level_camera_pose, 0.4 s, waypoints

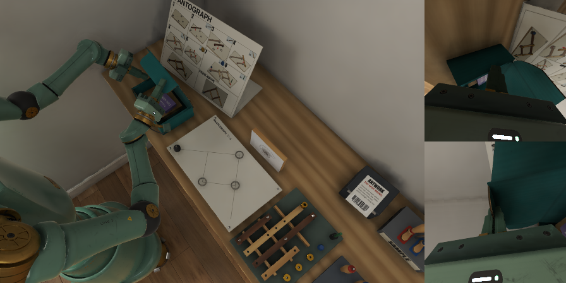R -211 761 585, 45 -21 87, 19 97 14, 2. L -323 879 713, 75 66 -5, 61 -66 44, 0. Base. Camera 955, -5 90 43, 100 6 0
R447690396545479587519597514002 L419720428575566495561434544000 B500500500

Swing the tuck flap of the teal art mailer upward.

R449687397548510587491599494001 L419721428574567495562435544000
